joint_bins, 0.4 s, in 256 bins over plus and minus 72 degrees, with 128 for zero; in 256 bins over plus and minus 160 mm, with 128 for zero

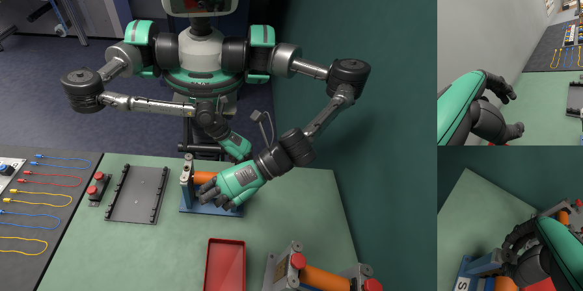R joints 99 18 -98 111 79 -48 26, 338 148 228, 1 0 -100, 28 96 1, 15, tips 11 32 123, 24 63 125, 5 61 125, -10 43 56, -22 42 51. L joints 107 52 -99 92 134 -45 -23, 524 80 354, -5 -41 -91, -59 75 -30, 38, tips 15 -20 125, 24 -73 125, 6 -74 125, -10 -40 66, -22 -39 60. Torso joints 365. Base. Camera 775 98 849, -62 -3 -78, -6 100 1

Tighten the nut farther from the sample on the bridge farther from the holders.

128 128 128 129 125 127 133 0 129 128 128 128 126 127 128 130 130 128 128 128 128 128 128 128 128 128 128 128 128 128 102 128 128 128 128 128 128 128 128 128 128 128 128 128 128 128 128 128 128 128
